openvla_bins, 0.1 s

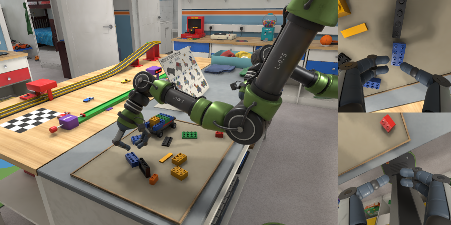R 288 28 922, 3 91 42, 77 -29 57, 21, tips 0 -19 130, 12 18 131, -12 18 131. L -126 128 876, 3 91 42, -85 24 -46, 21, tips 0 20 130, 12 -18 131, -12 -19 131. Base. Camera 533, -3 -91 -41

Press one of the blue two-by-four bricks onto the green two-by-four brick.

128 128 128 128 128 128 42 128 128 128 128 128 128 128 128 128 128 129 129 128 128 128 43 128 128 128 128 128 128 128 128 128 128 128 128
